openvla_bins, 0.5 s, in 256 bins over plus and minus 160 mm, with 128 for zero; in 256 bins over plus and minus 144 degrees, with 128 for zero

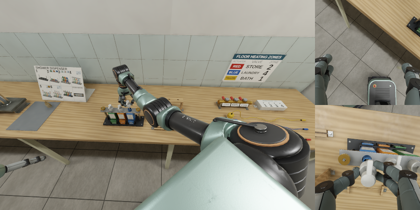R -197 -9 787, -2 69 72, -99 7 -10, 22, tips 0 -21 144, 12 18 146, -12 18 146. L -505 238 420, -20 34 92, 82 -45 34, 126, tips 0 75 145, 12 -74 147, -12 -74 147. Base. Head -35 47. Camera 1594, 0 -68 -73

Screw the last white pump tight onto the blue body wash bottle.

128 149 151 128 128 128 15 128 128 128 128 128 128 128 128 128 128 128 128 128 128 128 255 128 128 128 128 128 128 128 128 128 128 128 128 128 128
